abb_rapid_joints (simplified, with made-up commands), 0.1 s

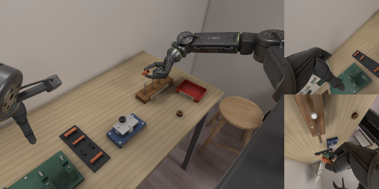R joints 89 62 -101 87 -24 60 -35, 553 -200 154, 54 84 -4, -62 36 -70, 5, tips 13 26 105, 13 50 106, 5 37 58, -8 35 51, -18 33 47. L joints -15 127 31 120 98 -57 53, 474 255 298, 0 0 -100, -100 0 0, 81, tips 13 10 103, 18 -89 104, 3 -90 105, -11 -90 102, -24 -88 86. Torso joints 652. Camera 132 250 620, 51 -51 -69, -69 -72 2
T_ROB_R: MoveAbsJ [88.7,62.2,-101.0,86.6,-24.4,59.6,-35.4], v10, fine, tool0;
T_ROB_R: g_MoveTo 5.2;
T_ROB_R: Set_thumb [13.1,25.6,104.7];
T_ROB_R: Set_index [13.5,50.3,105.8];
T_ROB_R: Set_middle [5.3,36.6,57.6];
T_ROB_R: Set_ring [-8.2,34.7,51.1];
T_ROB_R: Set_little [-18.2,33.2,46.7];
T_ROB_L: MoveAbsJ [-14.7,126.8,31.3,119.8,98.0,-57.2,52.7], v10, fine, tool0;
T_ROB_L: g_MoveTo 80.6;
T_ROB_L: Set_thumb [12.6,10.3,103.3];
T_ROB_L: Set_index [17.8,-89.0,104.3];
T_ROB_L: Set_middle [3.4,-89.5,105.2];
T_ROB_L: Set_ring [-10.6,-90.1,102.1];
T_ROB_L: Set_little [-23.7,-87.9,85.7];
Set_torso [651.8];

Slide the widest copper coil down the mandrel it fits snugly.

T_ROB_R: MoveAbsJ [87.2,66.0,-101.5,87.6,-17.1,56.3,-25.1], v200, fine, tool0;
T_ROB_R: g_MoveTo 0.0;
T_ROB_R: Set_thumb [14.0,30.1,103.7];
T_ROB_R: Set_index [13.5,46.6,104.3];
T_ROB_R: Set_middle [5.2,36.5,58.1];
T_ROB_R: Set_ring [-8.2,34.7,51.0];
T_ROB_R: Set_little [-18.0,33.2,46.7];
